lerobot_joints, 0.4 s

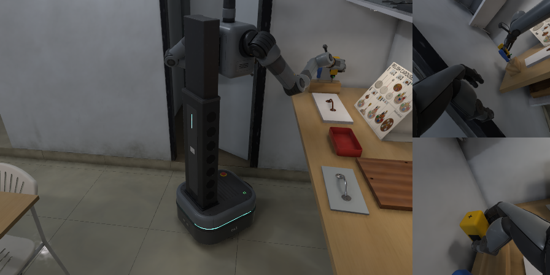R joints 35 18 -22 75 0 -39 103, 798 -154 173, 59 64 -49, 74 -68 -1, 36, tips 17 18 124, 26 71 125, 6 71 124, -15 72 121. L joints -34 46 -22 137 -41 -22 68, 427 159 135, 59 -15 -79, -77 20 -61, 68, tips 17 -5 124, 27 -89 125, 6 -89 125, -13 -40 67. Torso joints 678. Base. Camera -901 -1306 702, 47 74 -48, 84 -54 -1
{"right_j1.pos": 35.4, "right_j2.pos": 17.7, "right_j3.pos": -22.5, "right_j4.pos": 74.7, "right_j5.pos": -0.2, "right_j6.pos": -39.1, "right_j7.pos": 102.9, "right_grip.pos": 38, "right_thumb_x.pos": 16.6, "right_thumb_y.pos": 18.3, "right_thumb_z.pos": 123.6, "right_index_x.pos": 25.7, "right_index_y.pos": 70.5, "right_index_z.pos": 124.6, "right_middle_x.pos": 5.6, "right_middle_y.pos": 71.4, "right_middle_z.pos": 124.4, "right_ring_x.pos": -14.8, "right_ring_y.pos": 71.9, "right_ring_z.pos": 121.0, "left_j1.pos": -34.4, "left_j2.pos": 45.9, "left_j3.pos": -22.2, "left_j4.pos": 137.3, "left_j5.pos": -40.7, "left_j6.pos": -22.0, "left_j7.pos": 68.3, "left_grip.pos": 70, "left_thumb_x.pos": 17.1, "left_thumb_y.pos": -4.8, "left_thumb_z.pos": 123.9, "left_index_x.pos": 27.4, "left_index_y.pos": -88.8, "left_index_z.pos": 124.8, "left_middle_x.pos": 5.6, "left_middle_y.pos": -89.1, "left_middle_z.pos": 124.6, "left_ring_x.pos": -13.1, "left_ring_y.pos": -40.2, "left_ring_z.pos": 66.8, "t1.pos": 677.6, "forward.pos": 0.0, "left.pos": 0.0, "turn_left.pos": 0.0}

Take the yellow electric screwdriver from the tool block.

{"right_j1.pos": 38.7, "right_j2.pos": 19.7, "right_j3.pos": -21.6, "right_j4.pos": 80.0, "right_j5.pos": 4.0, "right_j6.pos": -46.6, "right_j7.pos": 100.9, "right_grip.pos": 22, "right_thumb_x.pos": 19.9, "right_thumb_y.pos": 48.9, "right_thumb_z.pos": 115.5, "right_index_x.pos": 24.7, "right_index_y.pos": 53.9, "right_index_z.pos": 120.3, "right_middle_x.pos": 5.6, "right_middle_y.pos": 62.8, "right_middle_z.pos": 121.9, "right_ring_x.pos": -14.8, "right_ring_y.pos": 67.9, "right_ring_z.pos": 120.0, "left_j1.pos": -34.5, "left_j2.pos": 45.8, "left_j3.pos": -22.1, "left_j4.pos": 137.2, "left_j5.pos": -40.8, "left_j6.pos": -21.9, "left_j7.pos": 68.4, "left_grip.pos": 71, "left_thumb_x.pos": 17.1, "left_thumb_y.pos": -4.5, "left_thumb_z.pos": 123.9, "left_index_x.pos": 27.3, "left_index_y.pos": -88.5, "left_index_z.pos": 124.8, "left_middle_x.pos": 5.6, "left_middle_y.pos": -89.6, "left_middle_z.pos": 124.6, "left_ring_x.pos": -13.1, "left_ring_y.pos": -40.2, "left_ring_z.pos": 66.9, "t1.pos": 677.8, "forward.pos": 0.0, "left.pos": 0.0, "turn_left.pos": 0.0}
